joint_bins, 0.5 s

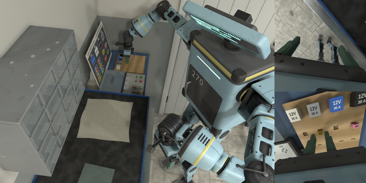R joints 60 97 -94 87 98 -50 17, 216 -663 42, -1 1 -100, -50 -87 0, 26. L joints 94 46 -84 111 90 -94 64, 415 207 251, 0 0 -100, 0 -100 0, 110. Torso joints 518. Base. Camera 727 544 1098, -31 -61 -73, -91 41 5

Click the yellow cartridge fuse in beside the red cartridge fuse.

128 127 127 126 129 129 127 60 128 128 128 128 128 128 128 255 128 128 128 128
